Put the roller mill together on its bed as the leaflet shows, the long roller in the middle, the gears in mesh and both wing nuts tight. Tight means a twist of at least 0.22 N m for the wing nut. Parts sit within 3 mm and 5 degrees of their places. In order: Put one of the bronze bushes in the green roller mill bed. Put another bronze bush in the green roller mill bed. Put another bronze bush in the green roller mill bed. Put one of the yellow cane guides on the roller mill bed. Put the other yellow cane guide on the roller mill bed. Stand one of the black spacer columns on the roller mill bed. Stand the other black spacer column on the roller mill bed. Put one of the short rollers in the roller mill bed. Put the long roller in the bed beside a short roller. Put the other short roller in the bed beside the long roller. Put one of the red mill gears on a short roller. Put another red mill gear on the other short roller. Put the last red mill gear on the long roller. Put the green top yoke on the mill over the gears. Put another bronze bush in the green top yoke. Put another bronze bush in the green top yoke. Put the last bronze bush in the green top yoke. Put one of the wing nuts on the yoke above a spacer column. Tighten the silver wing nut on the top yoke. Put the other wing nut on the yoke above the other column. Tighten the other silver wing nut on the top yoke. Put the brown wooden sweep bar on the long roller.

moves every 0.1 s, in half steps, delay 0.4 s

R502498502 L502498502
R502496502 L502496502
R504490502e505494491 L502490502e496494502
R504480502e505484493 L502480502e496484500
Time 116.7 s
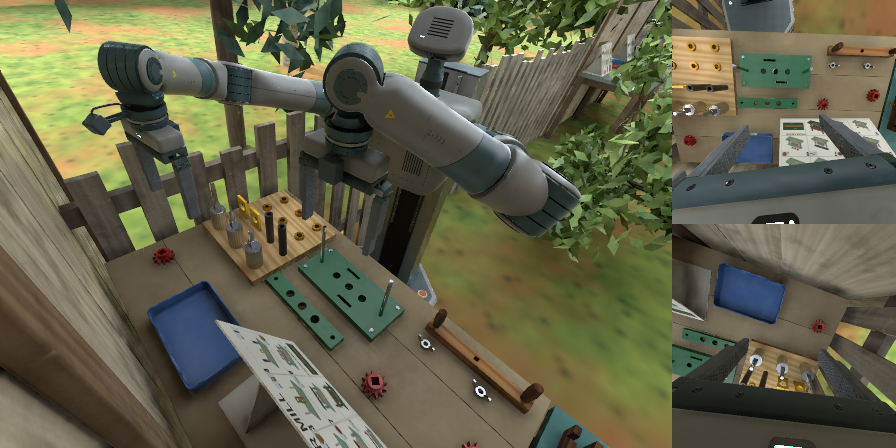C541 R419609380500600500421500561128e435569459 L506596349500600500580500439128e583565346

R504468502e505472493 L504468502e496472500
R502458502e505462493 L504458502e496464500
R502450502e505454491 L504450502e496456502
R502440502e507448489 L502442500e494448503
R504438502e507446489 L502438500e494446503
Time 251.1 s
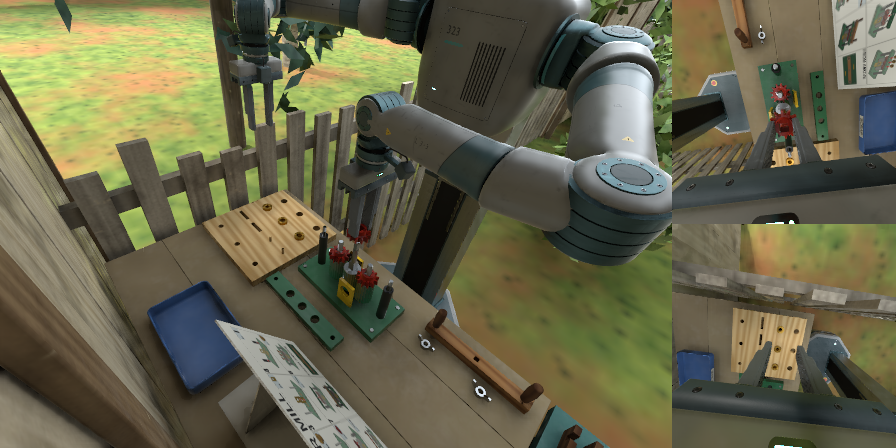C541 R452599461500600500573500568045e455529546 L521619376500600499426500433031e579548314

hold
hold
L504504498
L504510498
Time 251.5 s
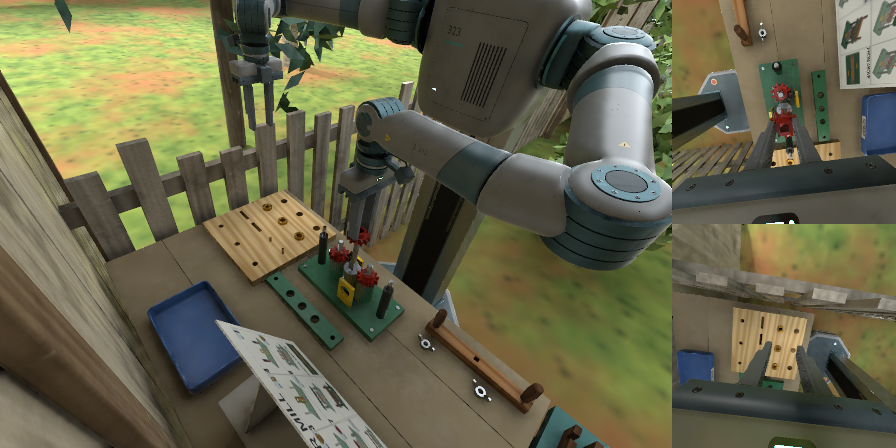C541 R452599461500600500573500568045e455529546 L521620376500600500426500433031e579548314

L504518498
L504522500
L504524500
L504526500
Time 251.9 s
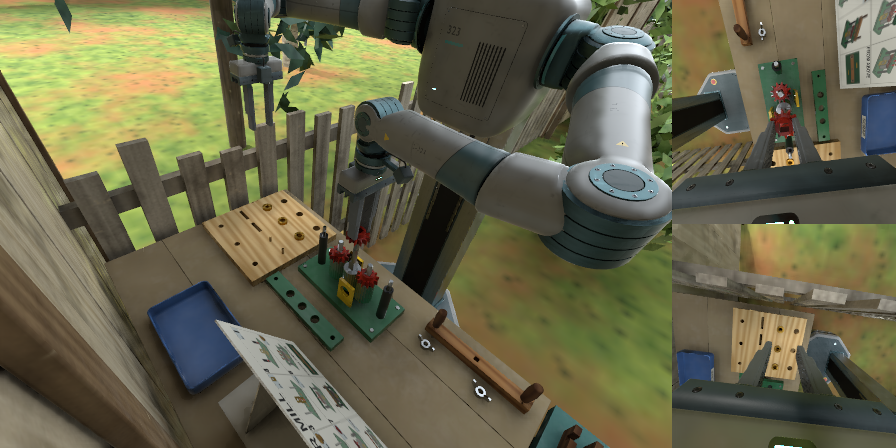C541 R452599461500600500573500568045e455529546 L521620376500600499426500433031e579549314

L502526500
L502526500
L504524500
L504524500
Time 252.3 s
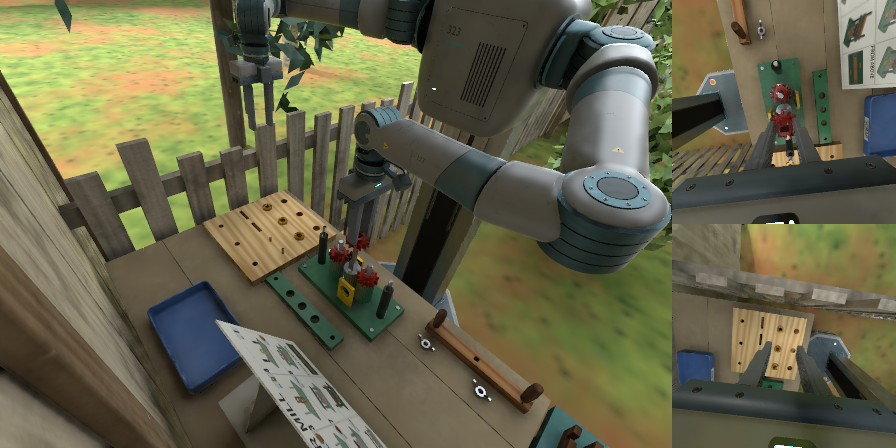C541 R452599461500600500573500568045e455529546 L521625376500600499426500433031e579552315

L502526500
L502526500
L504526500
L504526500
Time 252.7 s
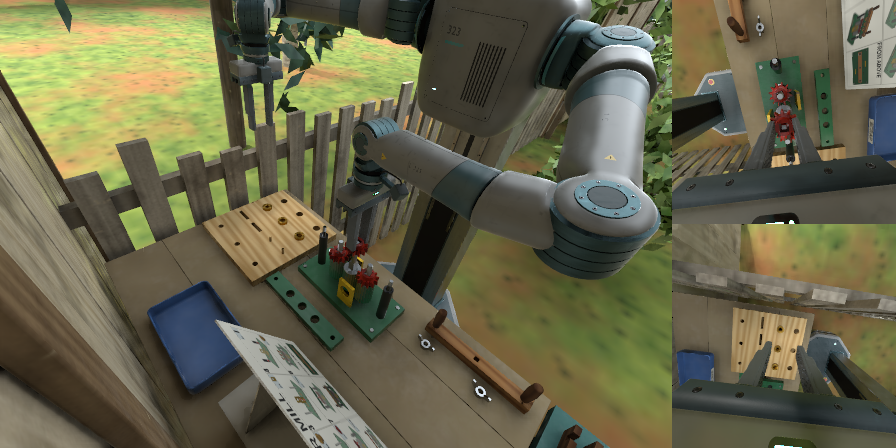C541 R452599461500600500573500568045e455529546 L521630376500600500426500433031e580555315

L504526500
L502526498
L502530498
L502532500
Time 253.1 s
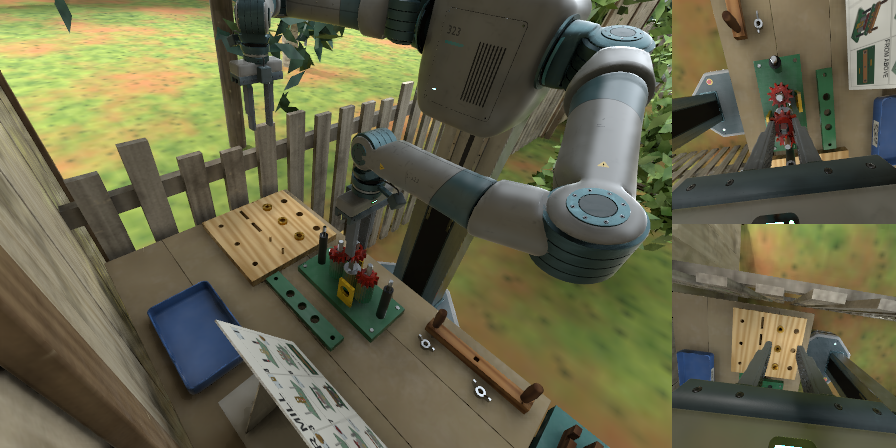C541 R452599461500600500573500568045e455529546 L521635376500600499426500433031e580558316

L504534502
L502530500
L502520500
hold
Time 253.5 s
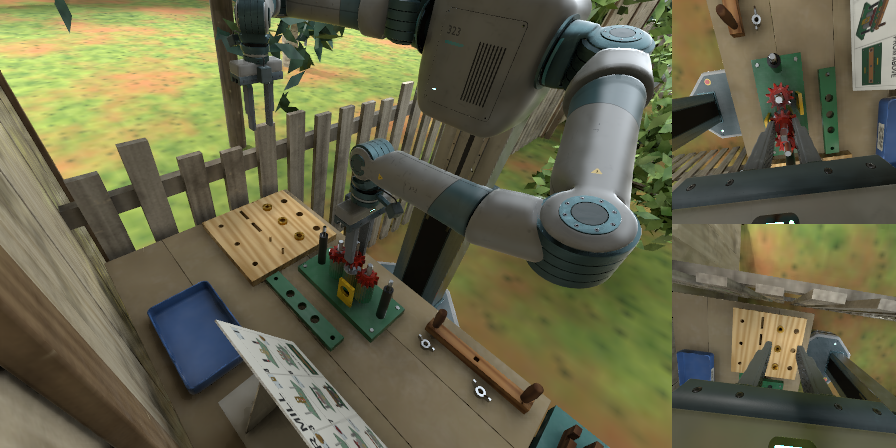C541 R452599461500600500573500568045e455529546 L521640376500600499426500433031e581561317

hold
L502500500500500500515
hold
hold
